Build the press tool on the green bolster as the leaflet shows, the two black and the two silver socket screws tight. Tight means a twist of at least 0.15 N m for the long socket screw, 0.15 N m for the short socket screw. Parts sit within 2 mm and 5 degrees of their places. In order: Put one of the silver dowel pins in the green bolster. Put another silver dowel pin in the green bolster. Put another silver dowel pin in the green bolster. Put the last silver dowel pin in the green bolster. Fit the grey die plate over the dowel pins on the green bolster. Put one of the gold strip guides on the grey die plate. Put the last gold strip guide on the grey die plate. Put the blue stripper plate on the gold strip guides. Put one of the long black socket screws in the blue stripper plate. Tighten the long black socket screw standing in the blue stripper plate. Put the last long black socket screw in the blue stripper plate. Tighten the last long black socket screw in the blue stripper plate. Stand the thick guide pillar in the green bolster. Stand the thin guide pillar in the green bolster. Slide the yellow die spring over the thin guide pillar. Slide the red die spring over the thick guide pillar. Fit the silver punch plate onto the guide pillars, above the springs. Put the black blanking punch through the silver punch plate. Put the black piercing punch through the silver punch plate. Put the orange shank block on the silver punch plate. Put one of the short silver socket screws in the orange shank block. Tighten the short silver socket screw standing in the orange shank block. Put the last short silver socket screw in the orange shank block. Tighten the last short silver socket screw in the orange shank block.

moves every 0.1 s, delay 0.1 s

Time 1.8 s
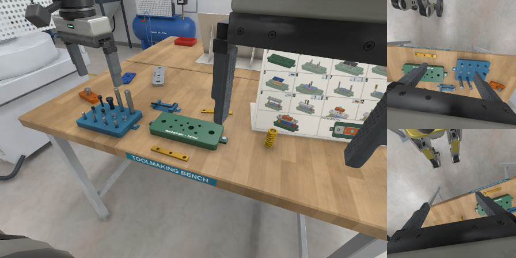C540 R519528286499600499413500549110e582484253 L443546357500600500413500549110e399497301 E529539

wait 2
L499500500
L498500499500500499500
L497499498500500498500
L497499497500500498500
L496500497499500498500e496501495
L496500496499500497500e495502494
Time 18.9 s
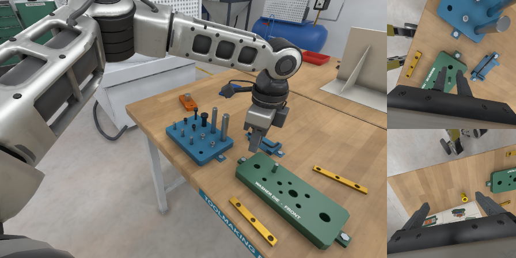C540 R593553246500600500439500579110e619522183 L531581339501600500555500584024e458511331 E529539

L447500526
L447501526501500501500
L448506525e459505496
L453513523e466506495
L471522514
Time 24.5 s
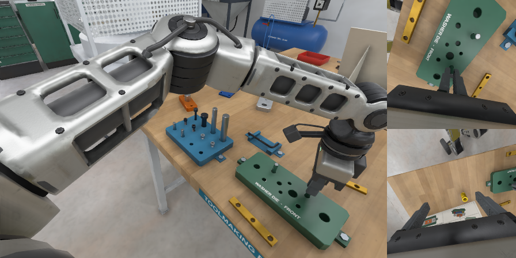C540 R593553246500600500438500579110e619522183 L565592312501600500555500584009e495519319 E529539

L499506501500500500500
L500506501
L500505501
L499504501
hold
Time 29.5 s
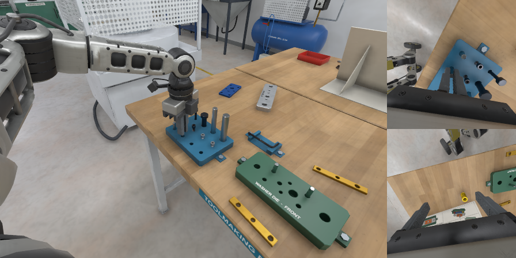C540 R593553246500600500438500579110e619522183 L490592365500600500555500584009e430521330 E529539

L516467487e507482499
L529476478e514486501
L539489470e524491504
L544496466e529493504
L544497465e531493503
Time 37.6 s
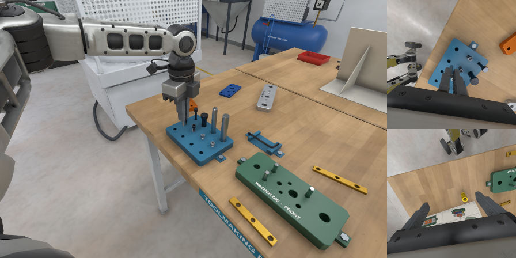C540 R593553246500600500438500579110e619522183 L496581363500600501555499584009e432515330 E529539

L543498459e526492504
L543498459499500500500
L544497459
L544497459
L544498460e539493499
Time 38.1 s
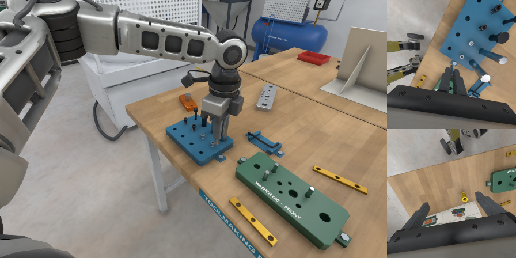C540 R593553246500600500439500579110e619522183 L519579340499600500555500584009e449512332 E529539

L543498460e541492496
L543497460e542495494
L543497460e544497491
L544498460e545498488
L543499460e545500485
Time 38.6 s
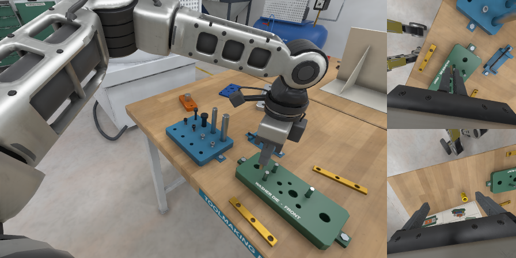C540 R593553246500600500438500579110e619522183 L540578321499600501555500584009e468509329 E529539

L540502462e542502483
L529512473e532508487
L517522484e519512493
L507524494499500499500e509512498
L502519499
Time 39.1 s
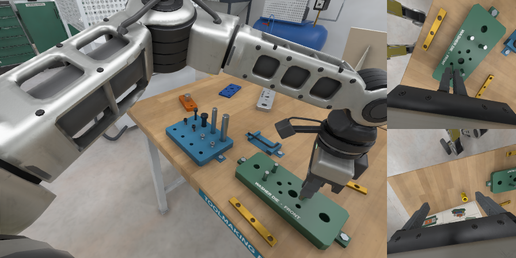C540 R593553246500600500438500579110e619522183 L556585306499600500555500584009e488512321 E529539

L500510500
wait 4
L500500500
hold
hold
L500501500
L501502501
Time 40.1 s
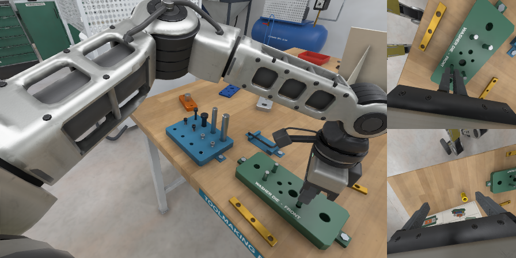C540 R593553246500600500438500579110e619522183 L556589306500600500555500584009e489515322 E529539

L501504501
L500505500
L500505500
L500504500
L500505500
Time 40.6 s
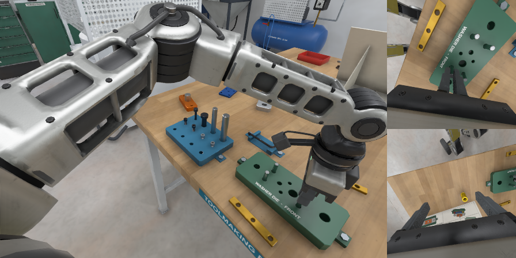C540 R593553246500600500438500579110e619522183 L557591306500600500555500584009e489516322 E529539

L499506500
L499505500
L499505500
L499505500
L499505501
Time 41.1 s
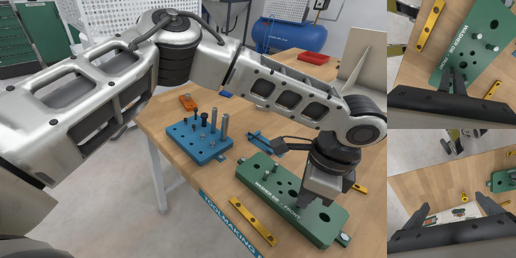C540 R593553246500600500439500579110e619522183 L557594306500600500555500584009e489518322 E529539

L499504501
hold
hold
hold
L499500500500500500515
hold
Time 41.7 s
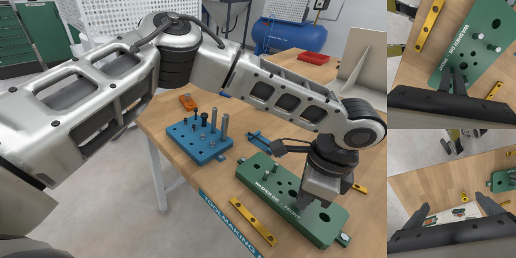C540 R593553246500600500439500579110e619522183 L557595306500600500555500584009e489519322 E529539

hold
hold
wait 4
R504494510500508500494 L500488500
R508488520500517500485 L498475500
R511485527500525500500 L489466502
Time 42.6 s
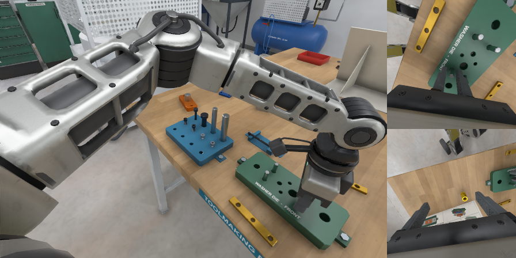C539 R594552248500600500442500582104e619521185 L556593306500600500555500584024e489518322 E529539

R513483531501531500492 L477465504e475476507
R513482531501533500500 L462470506e464476510
R512483530501533500495 L451479507
R511484529501534500500e498484523 L446483507
R511484527500534500500e497483522 L444484508500500501500
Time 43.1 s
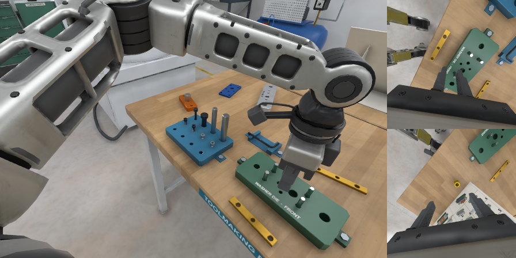C540 R601542265500600500501500600082e620511201 L538576309501600500555500584024e466505328 E529539

R511484526501533500500e496485522 L444484508
R511485527501533500500e495486522 L445484508
R512485527500534500500e492480521 L445484507
R512485527500534499500e490479521 L444484507
R511484528501533499500e490483523 L444484508
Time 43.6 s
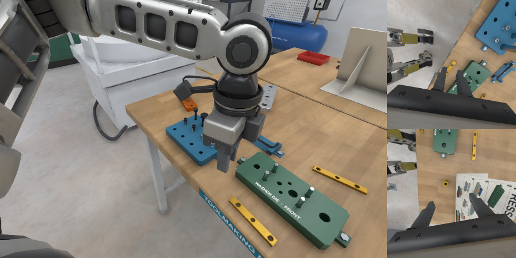C540 R607535278499600500556501583082e617504211 L511568312501600500555500584024e441503328 E529539

R511484529501533500500e487482525 L444483508500500501500
R512484529500532500500e484480525 L445483508
R512484527500529499500e483483526 L445484508
R510487523501523499500 L446484508
R508490517501517499500 L449485507
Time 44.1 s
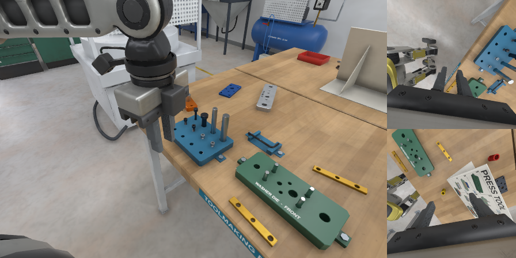C540 R613526294500600500593500536082e610494225 L481559316501600500555500584024e409509317 E529539

R506493513500513500500 L458488505
R505495511500510500500 L470492504
R503497508 L484496503
R502498504
hold
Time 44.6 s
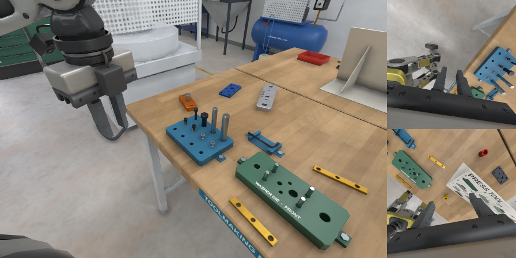C540 R616522301500600500599500514082e605492234 L462553319501600500555500584024e394520306 E529539

hold
hold
R500500500500501500500 B500500502
B500500508
B500500517
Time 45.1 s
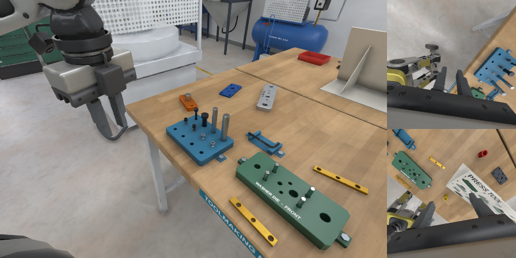C540 R616522301500600500599500513082e605492234 L462553319500600500555500584024e394520307 E529539

B500500526
R499500501 L499500500 B500500535
B500500543
B500500550
R499500500500499500500 B500500557
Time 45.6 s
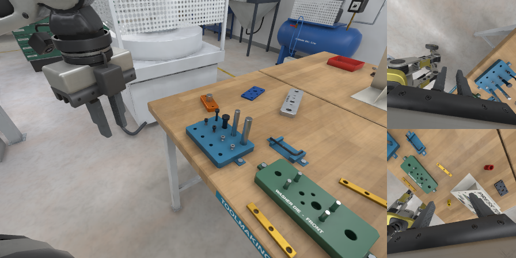C540 R616522301500600500599500513082e605492232 L462553319500600500555500584024e396520308 E529539

B500500563
L499500500 B500500569
L499500500500499500500 B500500573
R500499501 B500500577
B500500579
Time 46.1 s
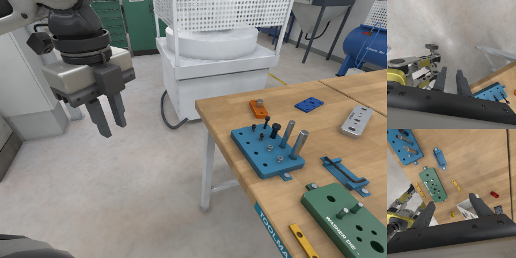C540 R616522301500600500599500514082e605492231 L461553319500600500554500584024e396520309 E529539

R499500500 B500500581
B500500581
R500500500 B500500581
B500500579
B500500577
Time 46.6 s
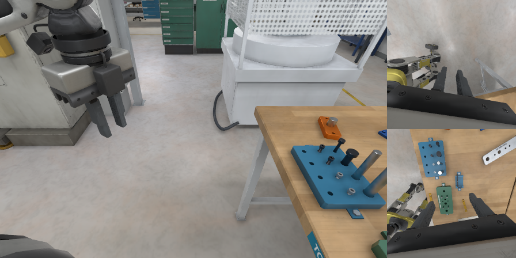C540 R616521302500600500599500514082e605492235 L461553319500600500554500584024e394520306 E529539

B500500573
B500500569
B500500564
B500500558
R500500499 B500500551
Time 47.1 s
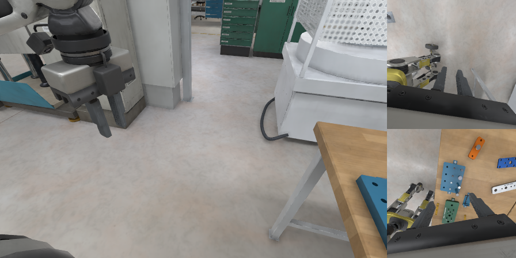C540 R616521302500600500599500514082e605492232 L461553319500600500554500584024e396520308 E529539

R501500499 B500500543
B500500535
L501500500 B500500527
R500500499 B500500518
B500500509
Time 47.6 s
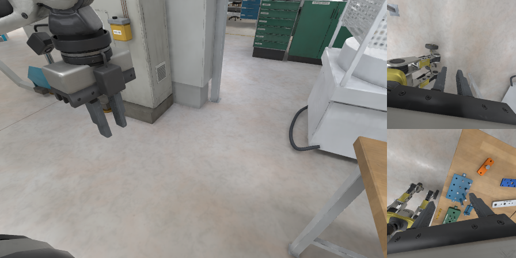C540 R616521301500600500599500514082e605492234 L462553319500600500554500584024e395520307 E529539

R501500499 L501499500 B497500502
L501499500500501500500 B491500500
B481500500
L499500499 B471500501
B463500501
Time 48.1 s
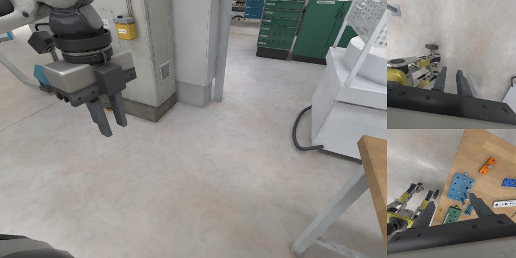C540 R616522301500600500599500514082e605492234 L462553319500600500555500584024e394519306 E529539

B455500501
B448500501
B442500502
B438500502
B435500501
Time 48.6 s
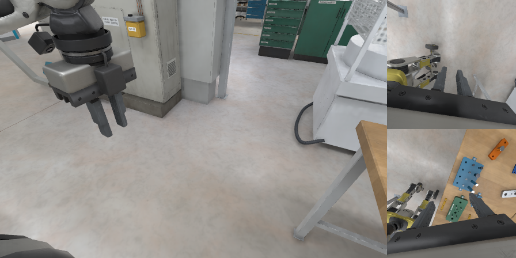C540 R616522301500600500599500514082e607492237 L462553319500600500555500584024e396520310 E529539

B433500501
B432500502
B432500502
B434500501
B437500501
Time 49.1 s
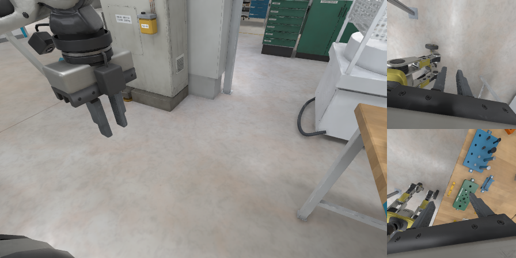C540 R616521301500600500599500514082e607492237 L462553319500600500555500584024e396520310 E529539

B441500501
B447500501
B454500501
B461500501
B469500501
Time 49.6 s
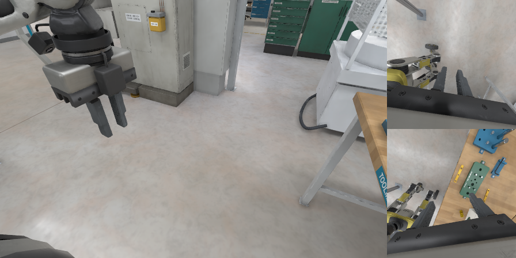C539 R616521301500600500599500514082e606492236 L462553319500600500555500584024e395520309 E529539

B479500501
B488500500
B495500501
B497500505
B494500511
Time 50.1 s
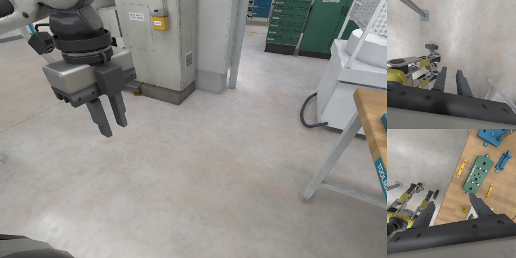C540 R616522301500600500599500514082e605492234 L462553319500600500555500584024e394520306 E529539

B489500518
B485499524
L499500499 B481499531
R500500500 B478499537
R499500500 B474499543
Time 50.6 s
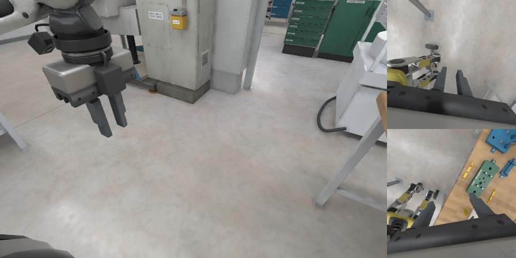C540 R616522301500600500599500514082e605492234 L462553319500600500555500584024e396520309 E529539

B471499548
R499500500 B468499553
B465498558
L499500500 B462498563
R500499500 B460498568
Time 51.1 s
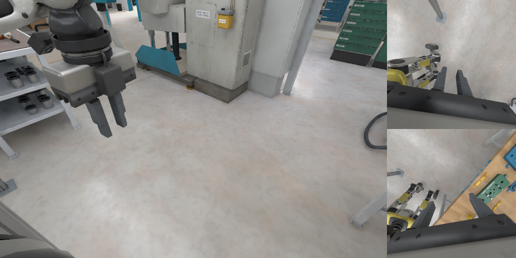C540 R616522301500600500599500514082e606492233 L462553319500600500555500584024e397520310 E529539

B458497572
B456496575
B454496577
L500499499500499501500 B453497579
B451497582
